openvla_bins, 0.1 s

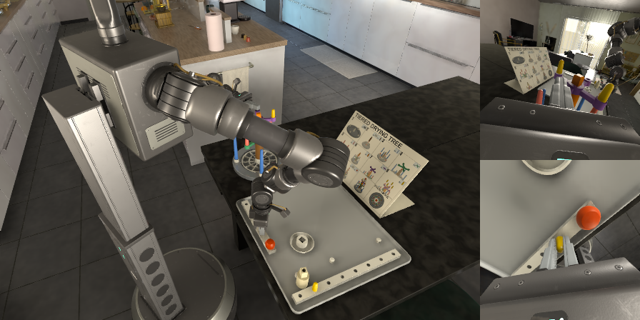R 84 262 1114, 5 77 64, -18 64 -75, 14. L 76 -240 1343, 74 40 -54, -67 50 -54, 0. Base. Camera 1753, -5 -77 -64

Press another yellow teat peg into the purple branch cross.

127 120 123 128 128 128 0 128 128 128 128 128 128 1 128 128 128
